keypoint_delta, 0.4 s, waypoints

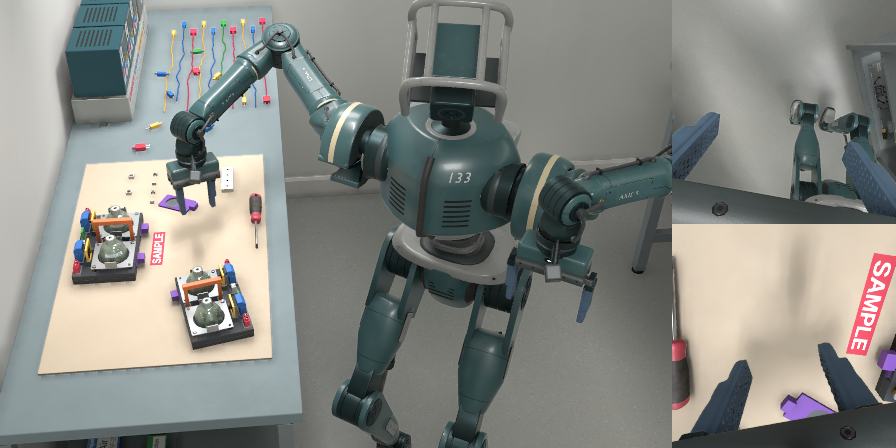R -332 1246 1677, 0 100 -1, -90 -1 -44, 60. L 339 1015 1091, 0 100 0, -88 0 48, 110. Base. Camera 1339, 0 61 79, 100 1 0

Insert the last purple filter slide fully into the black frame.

R477545587465499539537500466 L500501500 B500500500
